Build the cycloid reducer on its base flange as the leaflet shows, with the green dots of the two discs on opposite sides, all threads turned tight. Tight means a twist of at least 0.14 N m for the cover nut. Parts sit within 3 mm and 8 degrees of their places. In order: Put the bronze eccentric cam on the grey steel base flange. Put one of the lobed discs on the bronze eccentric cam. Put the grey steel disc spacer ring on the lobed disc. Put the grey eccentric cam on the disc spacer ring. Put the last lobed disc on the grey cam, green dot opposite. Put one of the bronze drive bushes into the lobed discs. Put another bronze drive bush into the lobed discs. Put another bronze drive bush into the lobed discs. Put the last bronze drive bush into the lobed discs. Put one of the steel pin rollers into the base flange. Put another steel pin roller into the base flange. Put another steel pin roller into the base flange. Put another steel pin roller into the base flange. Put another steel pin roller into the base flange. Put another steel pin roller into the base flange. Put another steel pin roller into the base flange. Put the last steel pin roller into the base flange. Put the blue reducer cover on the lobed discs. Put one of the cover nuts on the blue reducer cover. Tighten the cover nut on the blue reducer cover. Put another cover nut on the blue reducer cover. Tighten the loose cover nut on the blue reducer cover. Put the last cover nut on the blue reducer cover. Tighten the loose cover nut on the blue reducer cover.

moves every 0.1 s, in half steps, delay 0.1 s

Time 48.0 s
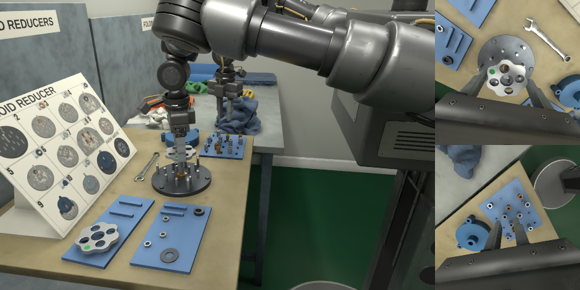C525 R507590491500600500586500449025e537490535 L475593431500600500477500597084e490504375

L500524500
L500534500
L500542500
L502544500
L500540500500500502500
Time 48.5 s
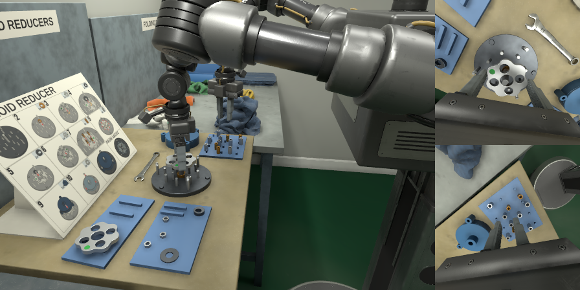C525 R507590491500600500586500449025e537490535 L475600431501600500477500597084e489509376

L500528500
L502516500
L502508500
hold
hold
